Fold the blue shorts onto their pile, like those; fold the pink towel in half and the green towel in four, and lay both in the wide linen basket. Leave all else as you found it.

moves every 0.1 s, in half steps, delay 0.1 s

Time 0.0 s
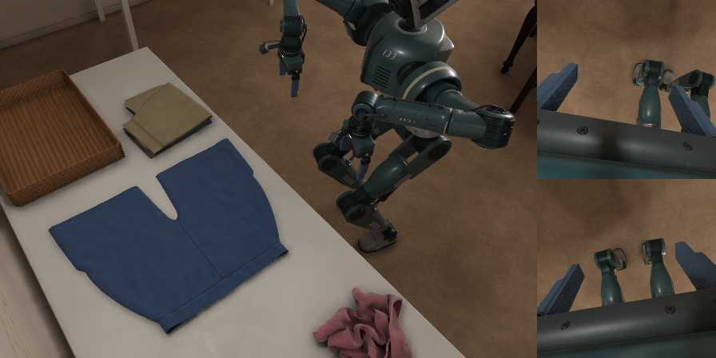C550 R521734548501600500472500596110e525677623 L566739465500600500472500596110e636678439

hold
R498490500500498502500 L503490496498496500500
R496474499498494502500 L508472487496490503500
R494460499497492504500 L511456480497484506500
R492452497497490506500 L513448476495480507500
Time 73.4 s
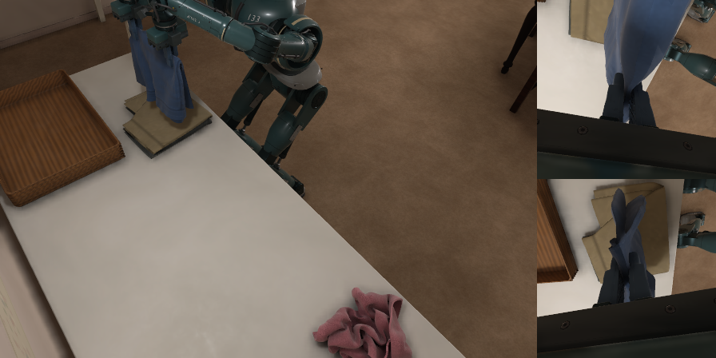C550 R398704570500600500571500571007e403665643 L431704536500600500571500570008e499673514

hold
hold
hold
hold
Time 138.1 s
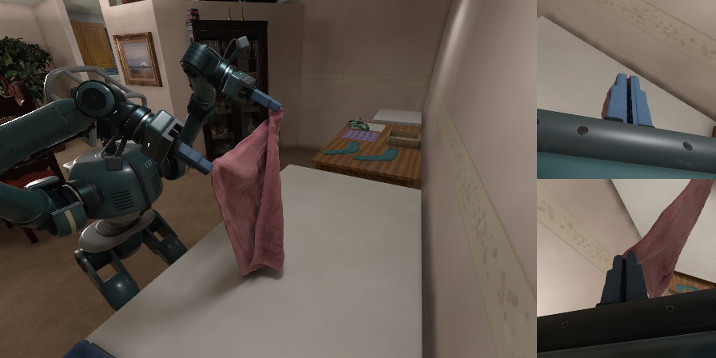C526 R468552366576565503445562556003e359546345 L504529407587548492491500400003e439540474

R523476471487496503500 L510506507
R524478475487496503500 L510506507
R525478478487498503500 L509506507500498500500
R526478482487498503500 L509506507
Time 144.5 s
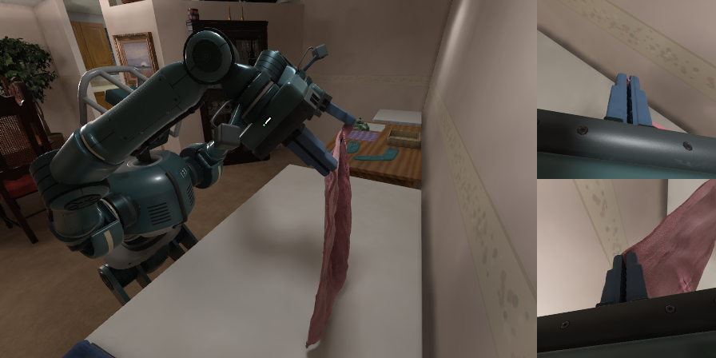C526 R520540337573568491438571533003e418543342 L544535393587550496495500400003e482542460

R461518514 L465518515
R460522516 L462520516
R460526518502500501500 L462524518500500500500
R459530520 L461530520e502496538
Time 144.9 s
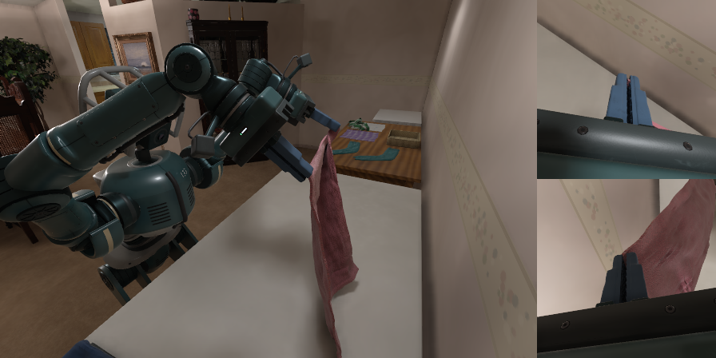C526 R511545341573568490438571533003e406542332 L535540397587550495495500400003e484541469

R459532522 L459532522e502496538
R458534524 L458534524e503498534
R458538524 L458536524e505502533
R459540522 L458538524e504504530
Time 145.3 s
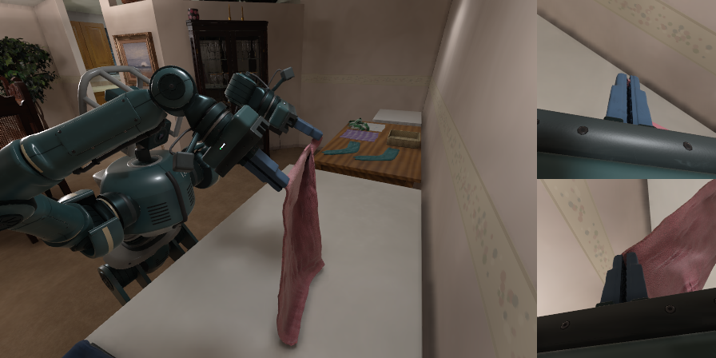C526 R502552345573568490438571534003e396543327 L526548402587550495495500400003e484540477

R459540522 L459538522499500502500e503504526
R459540522501500502500 L459540522501500504500e504504524
R461540522 L459540520501500504500e495494524
R461540522501500502500 L461538520501500504500e485488523
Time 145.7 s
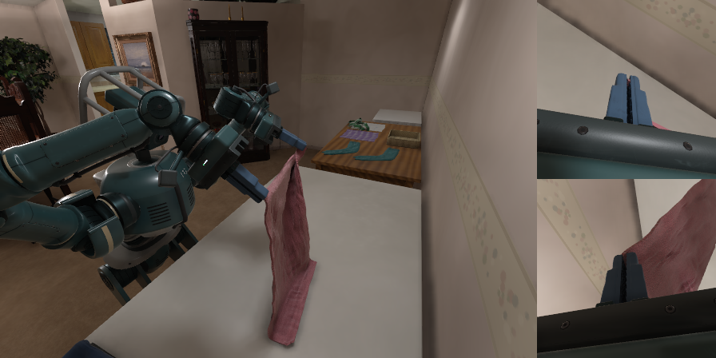C526 R493561350572569491438570534003e389545323 L518556407586551495494500400003e484541482

R461540520501500502500 L461540520501500504500e488492521
R461542520 L463540521500500506500e498498516
R464542519501500504500 L464540519500498506500e503502513
R464542519 L464540519e501502511
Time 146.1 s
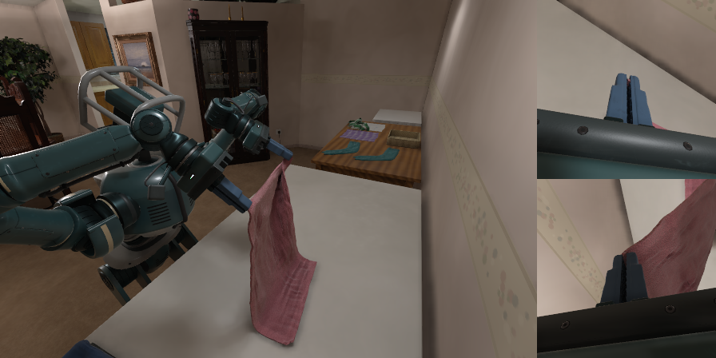C526 R485569354571570491437569535003e383547320 L510564411584554495494500400003e483540486

R465540519 L464540519501500504500e492494512
R465538519501500502500 L466536517500500506500e484486514
R468538518 L468536518500500506500e487490511
R468538516501500502500 L468536516500500506500e496498507
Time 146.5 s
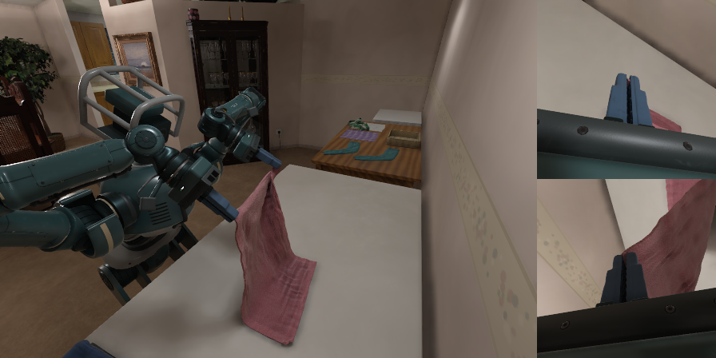C526 R477578359570571491436568535003e379548318 L502573415582557495494500400003e481538489

R470536517501498504500 L471536515500500506500e501502504
R470534517 L471534515500500506500
R473534515501500502500 L471534515500500506500
R473532513501500502500 L473532513500498506500
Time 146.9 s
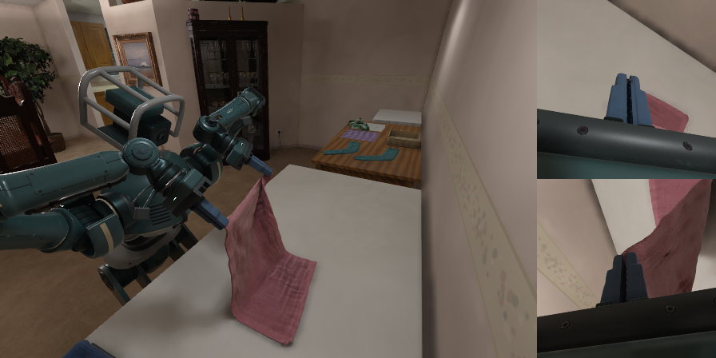C526 R472584362569572492434567535003e377550317 L497579418580560495494500400003e481538490

R476530512501500502500e488502499 L476530512500498506500
R478528511501500502500 L478528511501500504500
R480526511501500502500 L480526511501500504500
R480524511501500502500 L483524510501500504500
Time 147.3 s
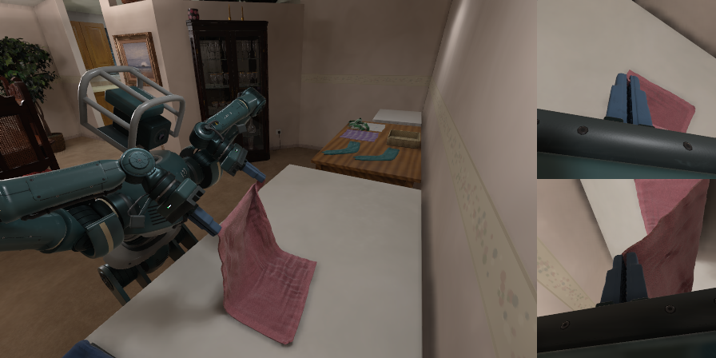C526 R467590364568573493433565536003e375550317 L492586421578562496494500400003e482539490

R483522510501500502500 L483520508501500504500
R490514506 L490512506
hold
L500500500
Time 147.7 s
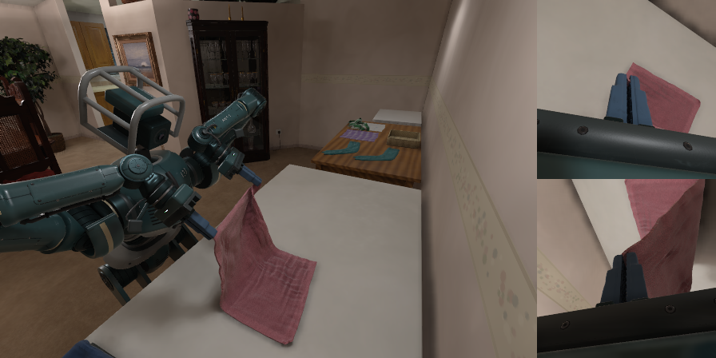C526 R464594366567574493433564536003e374551316 L489589422577564496494500400003e482539489

hold
hold
hold
hold
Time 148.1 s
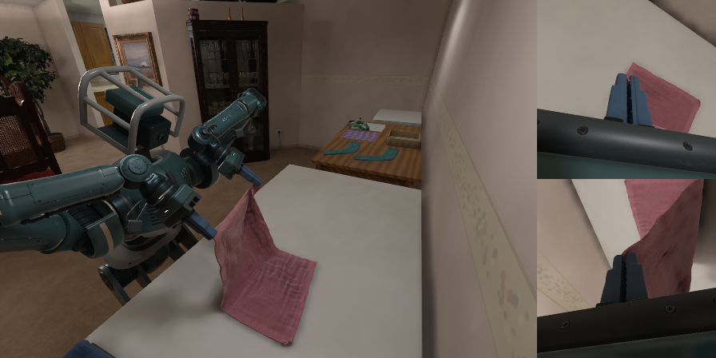C526 R464594366567574493433564536003e374551316 L489589422577564496494500400003e482539489

B499500500
R502500499 L502500499 B498500500
R505500497 L505500497 B497500500
R507500496 L507500496 B496500500
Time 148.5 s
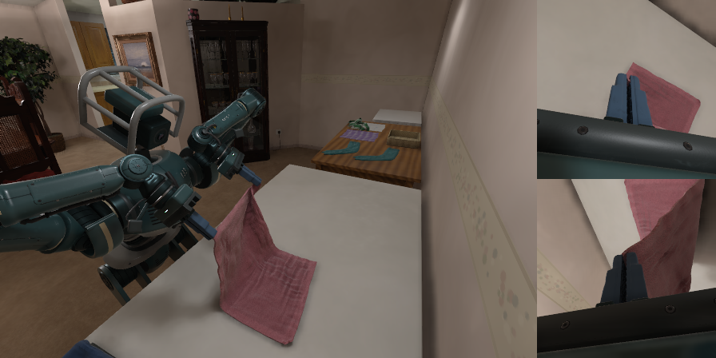C526 R464594366567574493433564536003e374551316 L489589422577564496495500400003e482539490

R510500494 L510500494 B495500500
R510498494 L510500494 B494500500
R512498493 L512500493 B493500500
R515500492 L515500492 B491500500
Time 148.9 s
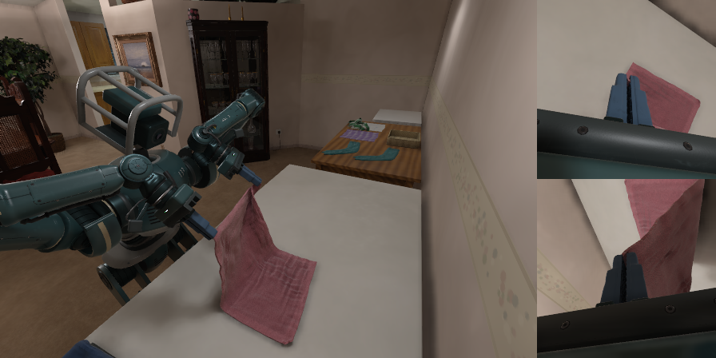C526 R464594366567574493433564536003e373552317 L489589422577564496494500400003e481540490

R517500490 L517500492 B490500500
R517500490 L517500492 B489500500
R520500489 L522500489 B489500500
R522500489e508496502 L522500488e502502499 B488500500
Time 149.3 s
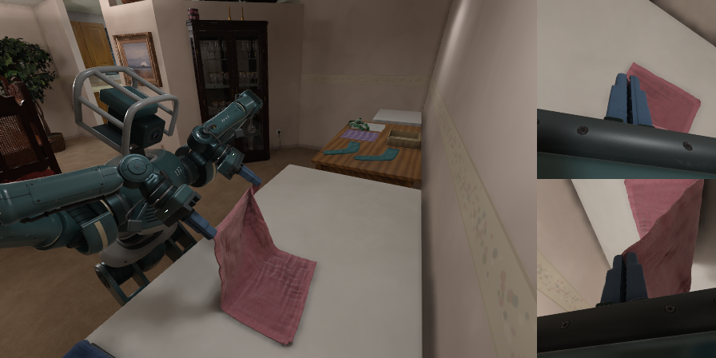C526 R464594366567574493432564536003e372552319 L489589422576564496494500400003e478541491

R522500488 L522500488 B487500500
R522498488 L522500488 B486500500
R525498486 L525500486 B485501500
R527500485 L527500487 B485501500
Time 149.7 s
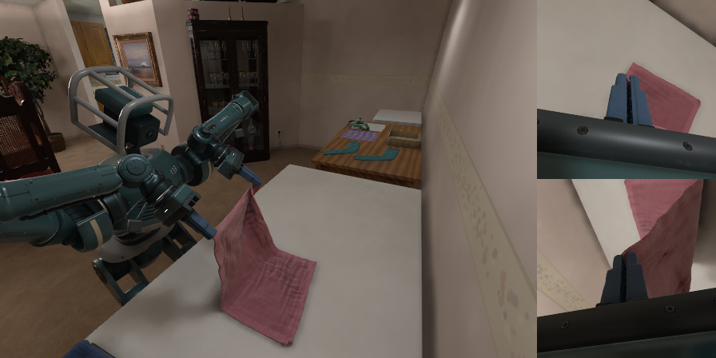C526 R464594366567574493433564536003e369552322 L489589422576564496494500400003e475542493

R527500487 L529500487 B485500499
R529500485 L529500485 B484500499
R530500483 L530500483 B483500500
R530498483 L529500485 B483500500
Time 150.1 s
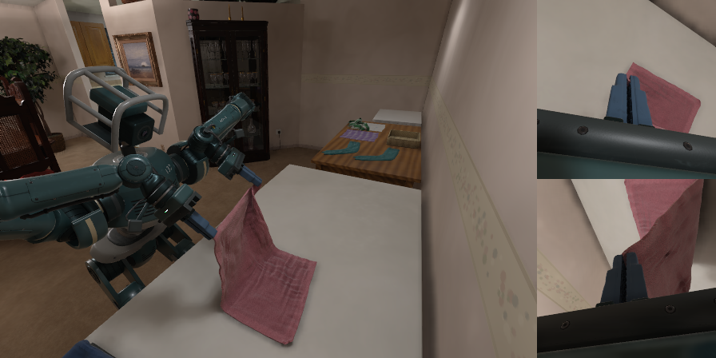C526 R464594366567574493433564537003e367552325 L489589422576564496494500400003e471544495

R530498483 L529500485 B483500500
R530500483e515496504 L530500483 B483500500
R529500485 L530500483 B482500500
R530498483 L530500483e503502490 B482500500
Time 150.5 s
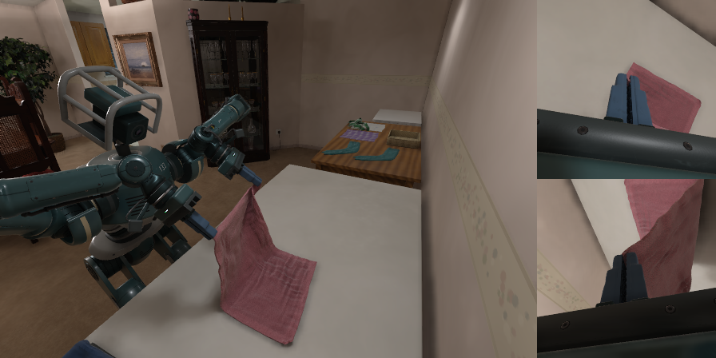C526 R464594366567574493433564536003e363552330 L489589422576564496494500400003e465546497

R530500483 L530500483e501502490 B482500500
R530500483 L530498483 B483500500
R530500483 L529500485 B483500500
R529498485 L529500485 B484501500
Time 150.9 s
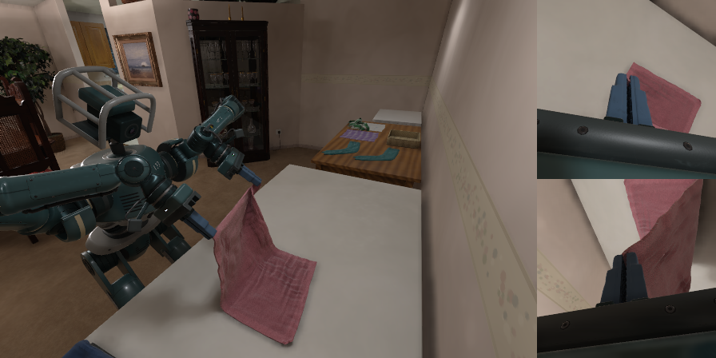C526 R464594366567574493433564536003e361553333 L489589422576564496494500400003e460546498

R529500485 L529500485 B484501500
R527500485 L529500487 B484500500
R525500486 L525500486 B485500500
R525500486 L523500486 B485500500
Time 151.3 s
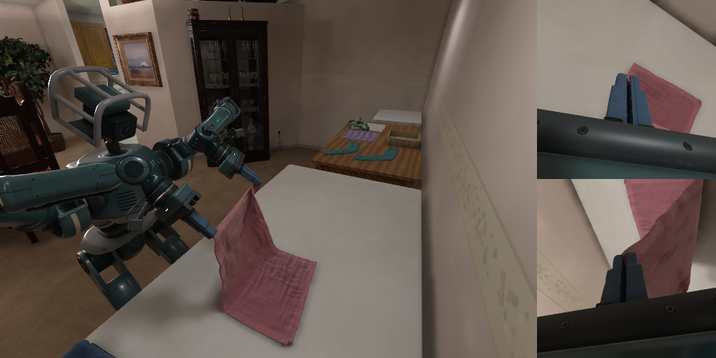C526 R464594366567574493433564536003e359554338 L489589422576564496494500400003e455548499

R525500486 L524502488 B486500499
R522500488 L524500490 B487500500
R520498489 L522498489 B488500500
R522498489 L522500489 B489500500
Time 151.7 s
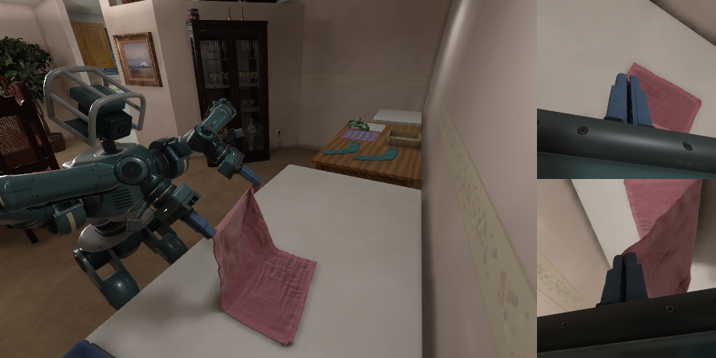C526 R464594366567574493433564536003e358555341 L489589423576564495494500400003e451550500

R519500491e511498505 L517502490e499498487 B489500500
R515500490 L515500490 B490500500
R512498493 L512498493 B491500500
R512500493 L512500493500498500500 B493500500
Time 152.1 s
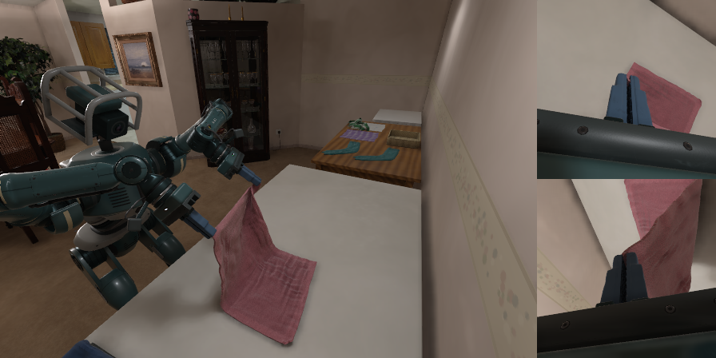C526 R463594366567574493433564536003e356555343 L488589423576564495494500400003e448550500

R512500493 L512502495 B494500500
R510500494 L510500494 B495500500
R505500497 L507500496 B496500500
R505500497 B497500500
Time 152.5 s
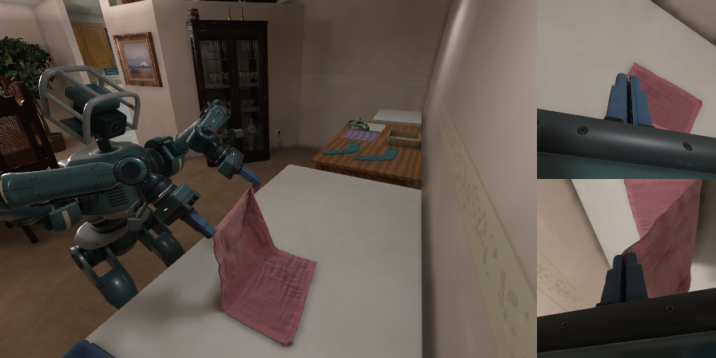C526 R463594366567574493433564536003e356556345 L488589423576564496495500400003e446550500

L502500499
hold
hold
hold
hold
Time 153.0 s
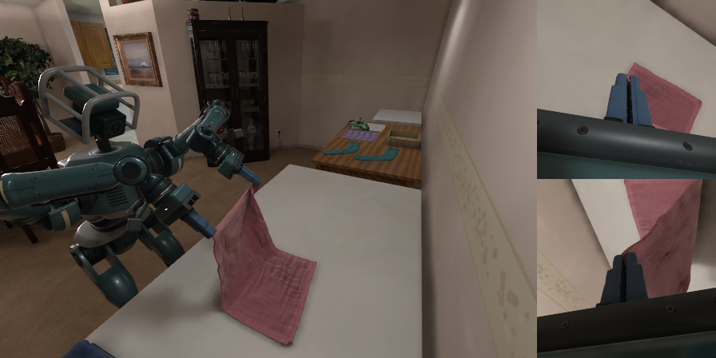C526 R464594366567574493433564537003e356556345 L488589423576564496495500400003e445550500

hold
hold
hold
hold
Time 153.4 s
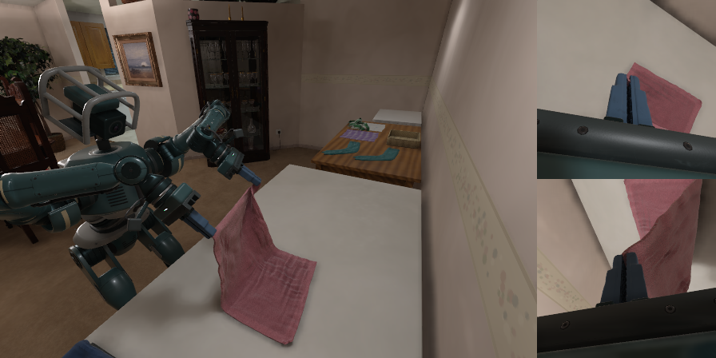C526 R463594366567574493433564536003e356556345 L488589423577564496495500400003e445550500

hold
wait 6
R495504503 L495506503495498503500
R488508507 L492512506490498507500
R483512508 L489516509487498511500
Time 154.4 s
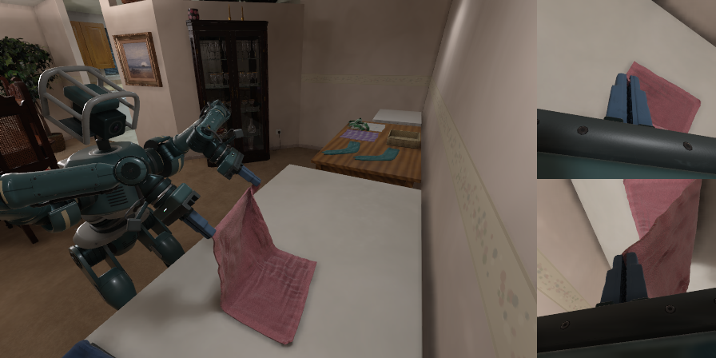C526 R463595367567574493433564536003e355556345 L488590423576565495495498400003e446551500

R483514510501500502500 L487518509485496510500
R481516509 L485520508483496510500
R478516511 L483522510482496512500
R476518512 L482524512480496513500
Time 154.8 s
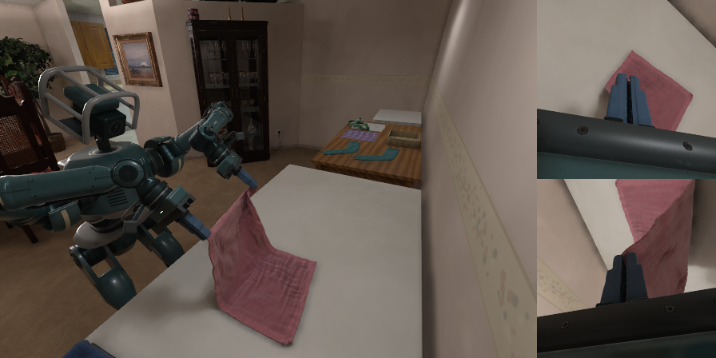C526 R458598369566575494432563537003e352556344 L484594425570570488499484401003e448554507

R475520514501500502500 L480526513479496515500
R473524515 L478528512477496514500
R473526515 L476530512477496516500e506518539
R471528515 L473532513475496516500
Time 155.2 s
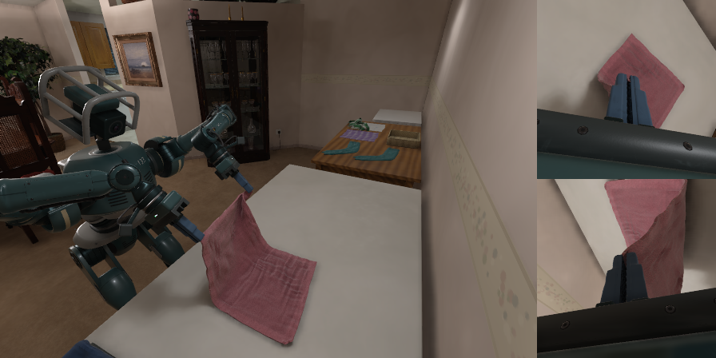C526 R453602372566575494431563537003e350557343 L480600427564574479503471405003e450557513

R468530516501500502500 L473532515475494516500
R466532517503500505500e485498496 L470536517481490517500
R464536519502500507500 L468538518487486517500
R463538521502500507500 L465540519489482516500
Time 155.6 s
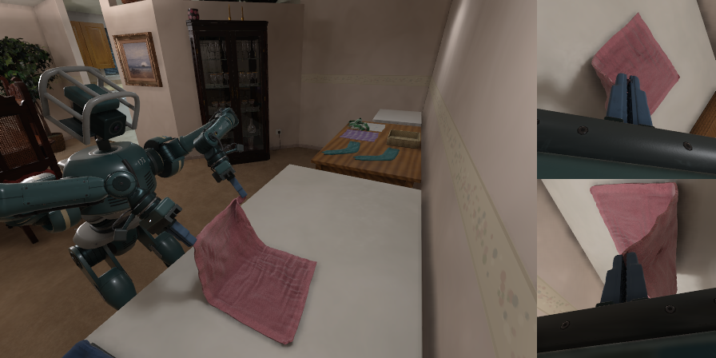C526 R445610376564577495430560538003e346557341 L473608431555578471515456411003e451563522

R463542521504500507500 L463542521491480516500
R461546520504500507500 L461544522493480517500
R459548522504500507500 L457544521493480517500
R459548522504500507500 L457546521493480517500e503508505
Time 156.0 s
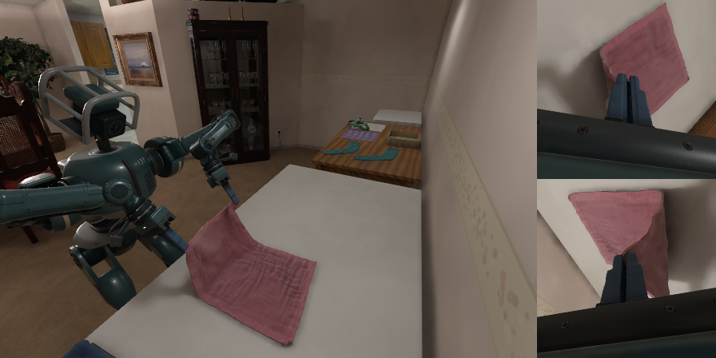C526 R437619380560580497427556539003e344559339 L465617436550583474533454418003e452566524

R459548522506500510500 L459546522493480517500e501506504
R459546522506500510500 L459546522496480515500
R459546522506500510500 L459546522498482516500
R461546522504500509500e502508494 L459546522498482516500
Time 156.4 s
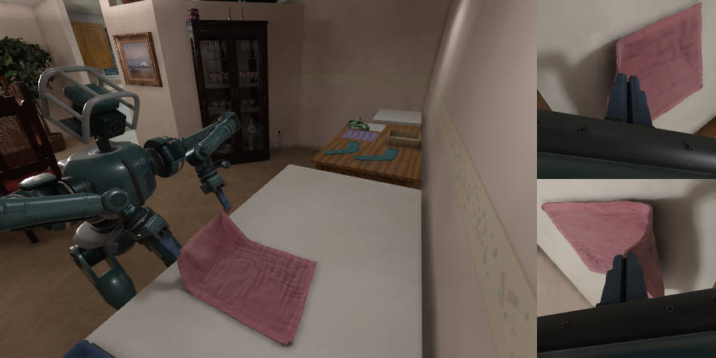C526 R428629385554584500424549542003e344562338 L456627440543587477549456425003e453568524

R461548522504500509500e503506497 L461546522498482516500
R461546522504498507500e503510497 L461546520498484514500
R461544520506500508500 L461546520498484514500
R464542519506500510500 L462544518499484512500
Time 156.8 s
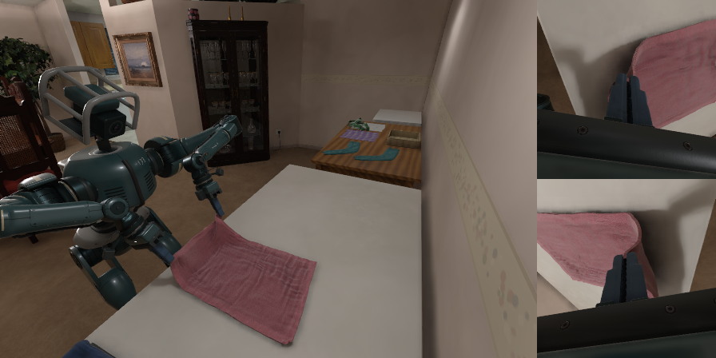C526 R420639390549587503421544543003e344564337 L448637445537591481562460433003e454571524

R465542519506500510500 L464542519499486512500e513540497
R473536515504500507500 L469534514500490508500e524588503
R478528512502500507500 L478528512500492506500e523628500
R480522511502500507500 L482526512500492506500e515634500
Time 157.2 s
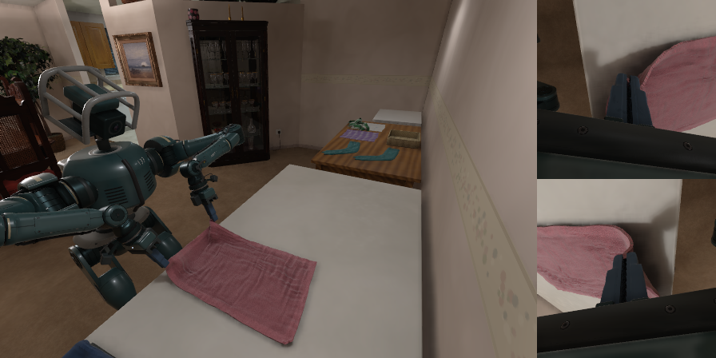C526 R414646393544590505418538544003e346567336 L441644448532593483570464438003e458588524

R480524511505500505500 L482528514500490506500e501632496
R475530514504500507500 L475532516500490508500e488640497
R473532515504500507500e509530490 L472534517500490508500e477628493
R471532515504500507500e506540487 L472534517502490509500e475606493
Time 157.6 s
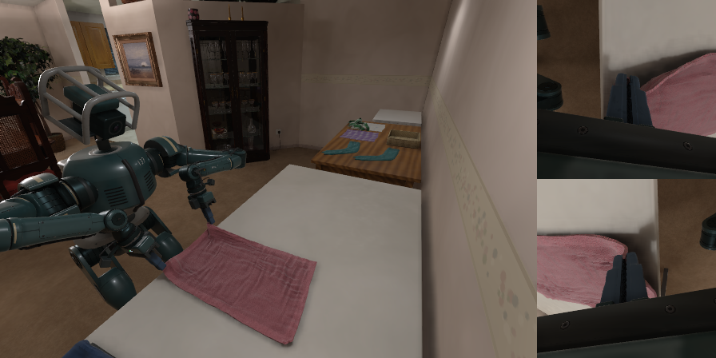C526 R409652396540591508417532545003e348571335 L436650451528595484576468443003e456616523

R474530511505500505500 L473530515502492507500e473584492
R478526512503500505500 L473528513502494507500e473570494
R482520512501500504500 L483522510503494505500e480548496
L491510504e492520498
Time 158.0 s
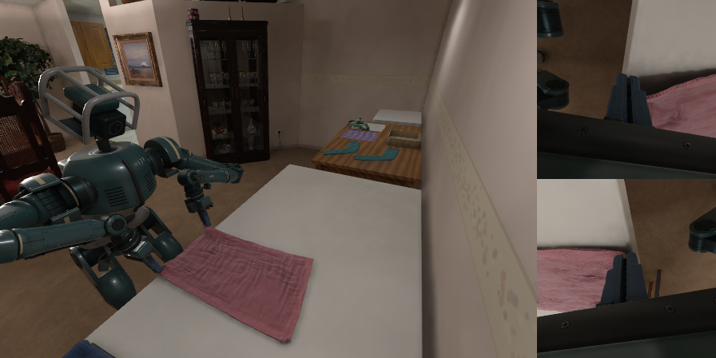C526 R404657398537593510416528546003e348575334 L432655454525596486580472446003e452628523

L498502501e498504499
Le501500502
hold
R500500500500500500527 L500500500500500500528
hold
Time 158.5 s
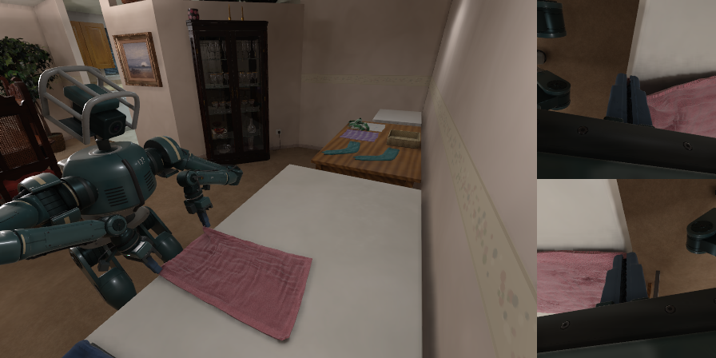C526 R403658399536593510416528546003e350576334 L431656454524596487580473447003e451631522

hold
hold
hold
hold
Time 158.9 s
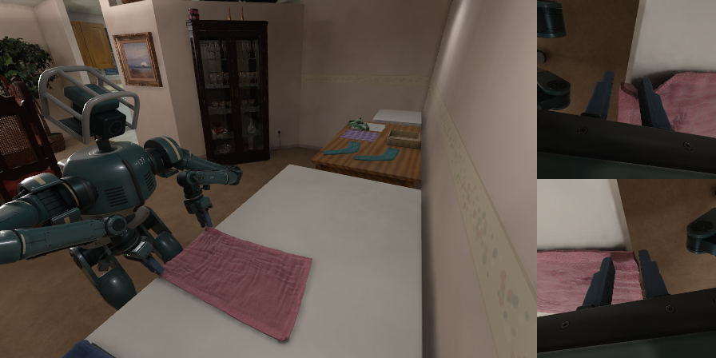C526 R403658399536593510416528546030e350576334 L431656454524596487580473447031e451631522

R499494498500500500510 L502496501500500500510
R498482491 L507486504
R499472487499500502518 L510476507500504500519e511470511
R501468488498502506500 L510472507502510501500e517454513
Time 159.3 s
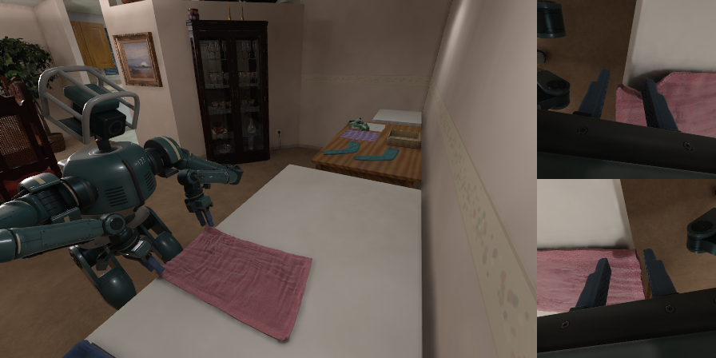C526 R403654397536593510415528546049e346574333 L432653455524596487580473446049e452628523

R505466489495502509500 L511470505505516504500e518448511
R505466491493502510500 L512470503507520504500e516450511
R505466489493504510500 L512470501508522502500e514448508
R508468488493506510500 L512472501508522502500e512446508
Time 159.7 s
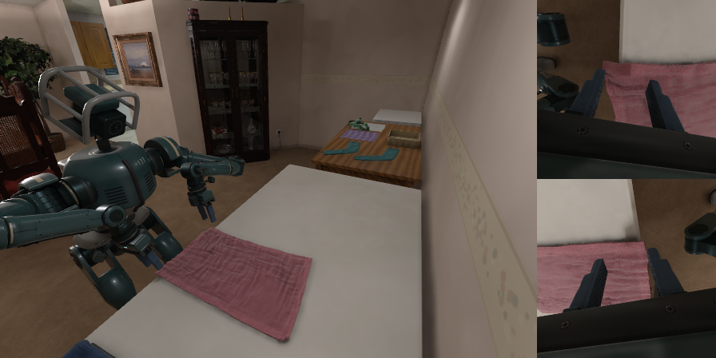C526 R404647395529596505415524547050e346568336 L435647456521597488572477435050e456617525

R508470488493504510500 L512472501507524504500e509448511
R510470488493502509500 L515472500507526504500e507452510
R511472489496502507500 L515472498506528502500e505454512
R514472487500500506500 L516474496506530502500e502454507
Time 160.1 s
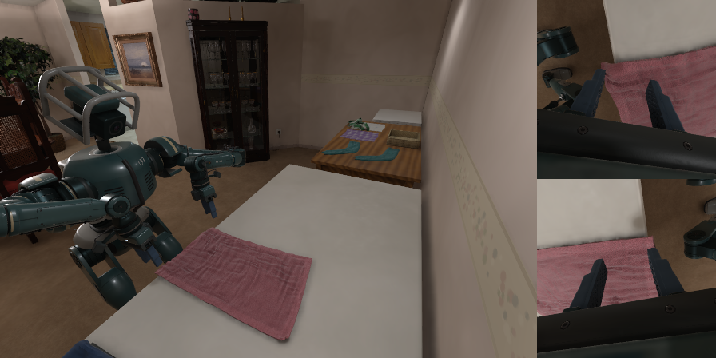C526 R406641393524597501414520547050e347564337 L437642456517598490561481423050e457609527

R516474488500500506500 L518474495508532502500e503464503
R518474488500500506500 L521474493507532504500e502478499
R520474489498500508500 L522474489507534504500e504478495
R522476489500500506500 L524474488506534502500e503470497
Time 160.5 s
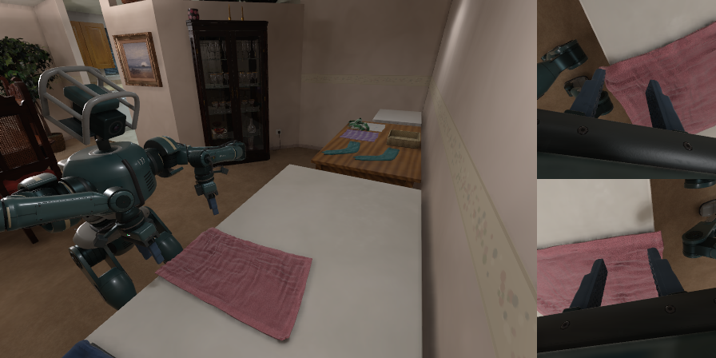C526 R410635390518598500413515547050e348562339 L442635454513599492538488409050e458600528

R524478490500500506500 L524478488506534502500e504472495
R524480490500500506500 L524480488508534502500e505482489
R524482490498500508500e512494503 L524480488508534502500e504484487
R524484488498500508500e518492511 L522482488507534504500e503478488
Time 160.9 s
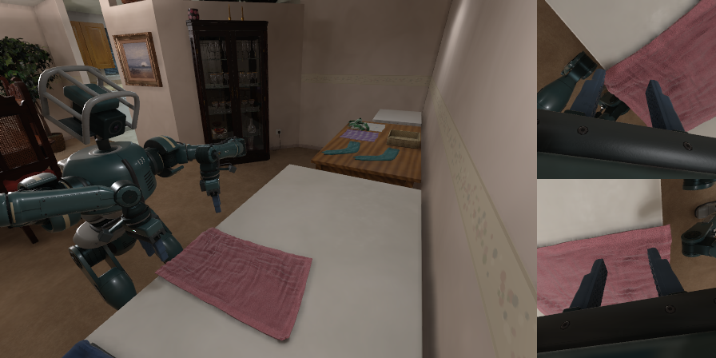C526 R415631387513599500413511547050e351560340 L447631452509599494515493401050e458595525

R524484490500500506500 L522486488505534504500e501478488
R524484490500500506500 L522486488504536501500e501482488
R524488490 L522488488503536503500
R526490491499500504500 L522488488503536503500
